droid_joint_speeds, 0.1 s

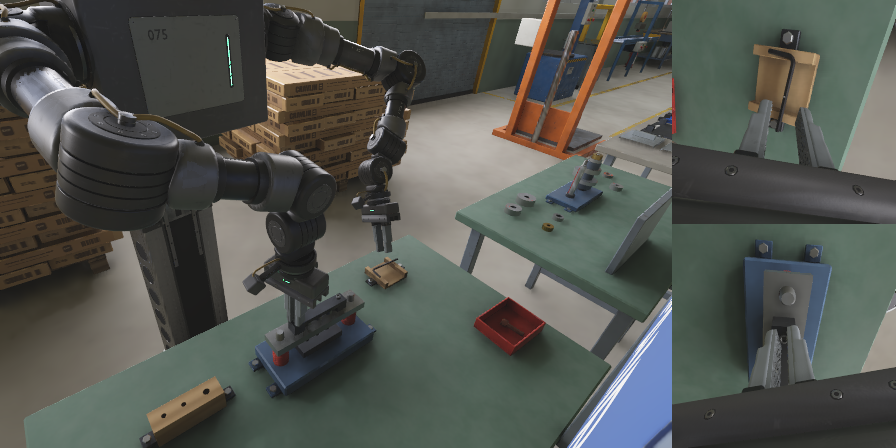R joints 83 8 -108 93 -71 -7 77, 476 -62 131, 0 0 -100, -99 -13 0, 9. L joints 65 62 -119 117 -9 -35 -172, 426 318 63, 45 -25 -86, -84 22 -50, 26. Torso joints 883. Base. Camera 828 -402 670, -52 65 -55, 75 66 6

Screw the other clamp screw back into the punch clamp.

[0.00, 0.00, 0.00, 0.01, 0.00, 0.00, 0.01, 0.78, 0.00, 0.01, 0.00, 0.01, 0.01, 0.00, -0.01, 0.88, 0.000, 0.000, 0.000, 0.00]
